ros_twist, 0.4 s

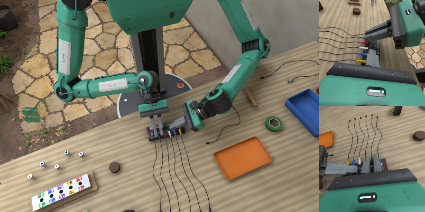R 503 -100 43, 81 -6 -58, -7 -100 0, 11. L 490 -38 35, -5 -84 -55, -100 7 -2, 0. Camera 890 -166 865, -52 11 -85, 28 96 -5

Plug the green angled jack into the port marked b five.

right_twist: {linear: {x: 0.000, y: 0.000, z: -0.011}, angular: {x: 0.00, y: 0.00, z: 0.00}}
right_gripper: {position: 0.011}
left_twist: {linear: {x: 0.000, y: 0.000, z: 0.000}, angular: {x: 0.00, y: 0.00, z: 0.00}}
left_gripper: {position: 0.000}
